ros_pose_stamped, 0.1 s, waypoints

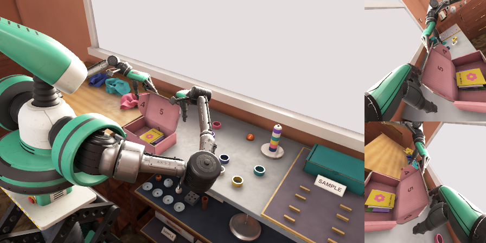R 561 -111 966, 14 26 -96, 46 84 30, 61, tips 16 -5 125, 15 98 125, 6 44 75, -10 40 66, -21 39 59. L 570 100 967, 13 -29 -95, -39 87 -32, 61, tips 15 5 125, 15 -98 125, 6 -44 75, -10 -40 67, -21 -39 59. Base. Camera -230 -737 1590, 65 51 -56, 62 -79 0
right_pose: {position: {x: 0.5614, y: -0.1109, z: 0.9660}, orientation: {x: 0.246, y: 0.958, z: 0.145, w: 0.037}}
right_gripper: {position: 0.0609}
right_thumb: {thumb_x: 0.0155, thumb_y: -0.0050, thumb_z: 0.1248}
right_index: {index_x: 0.0150, index_y: 0.0981, index_z: 0.1252}
right_middle: {middle_x: 0.0064, middle_y: 0.0436, middle_z: 0.0746}
right_ring: {ring_x: -0.0101, ring_y: 0.0402, ring_z: 0.0659}
right_little: {little_x: -0.0211, little_y: 0.0392, little_z: 0.0592}
left_pose: {position: {x: 0.5701, y: 0.1000, z: 0.9669}, orientation: {x: -0.206, y: 0.965, z: -0.156, w: 0.035}}
left_gripper: {position: 0.0609}
left_thumb: {thumb_x: 0.0148, thumb_y: 0.0048, thumb_z: 0.1246}
left_index: {index_x: 0.0151, index_y: -0.0985, index_z: 0.1253}
left_middle: {middle_x: 0.0062, middle_y: -0.0436, middle_z: 0.0747}
left_ring: {ring_x: -0.0098, ring_y: -0.0401, ring_z: 0.0665}
left_little: {little_x: -0.0209, little_y: -0.0395, little_z: 0.0594}
base: {forward: 0.0000, left: 0.0000, turn_left: 0.000}

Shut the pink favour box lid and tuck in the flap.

right_pose: {position: {x: 0.5630, y: -0.1096, z: 0.9600}, orientation: {x: 0.249, y: 0.957, z: 0.145, w: 0.037}}
right_gripper: {position: 0.0604}
right_thumb: {thumb_x: 0.0151, thumb_y: -0.0048, thumb_z: 0.1246}
right_index: {index_x: 0.0156, index_y: 0.0989, index_z: 0.1253}
right_middle: {middle_x: 0.0064, middle_y: 0.0436, middle_z: 0.0747}
right_ring: {ring_x: -0.0102, ring_y: 0.0402, ring_z: 0.0658}
right_little: {little_x: -0.0212, little_y: 0.0393, little_z: 0.0590}
left_pose: {position: {x: 0.5701, y: 0.1008, z: 0.9664}, orientation: {x: -0.205, y: 0.966, z: -0.153, w: 0.034}}
left_gripper: {position: 0.0602}
left_thumb: {thumb_x: 0.0149, thumb_y: 0.0048, thumb_z: 0.1247}
left_index: {index_x: 0.0156, index_y: -0.0985, index_z: 0.1247}
left_middle: {middle_x: 0.0062, middle_y: -0.0437, middle_z: 0.0741}
left_ring: {ring_x: -0.0101, ring_y: -0.0401, ring_z: 0.0660}
left_little: {little_x: -0.0212, little_y: -0.0396, little_z: 0.0596}
base: {forward: 0.0001, left: 0.0005, turn_left: 0.000}
